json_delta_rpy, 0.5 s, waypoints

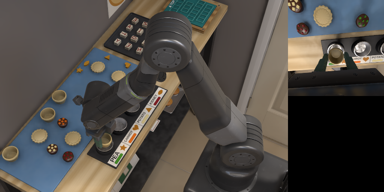R 474 97 67, 0 0 -100, -1 -100 0, 47. Base. Camera 13 663 1226, 29 -54 -79, -88 -48 0

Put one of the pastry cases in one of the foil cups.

{"arm": {"position": {"x": 0.2, "y": 0.0, "z": -24.5}, "rotation": {"roll": 0.0, "pitch": 0.1, "yaw": 0.0}, "grip": 0.42}}
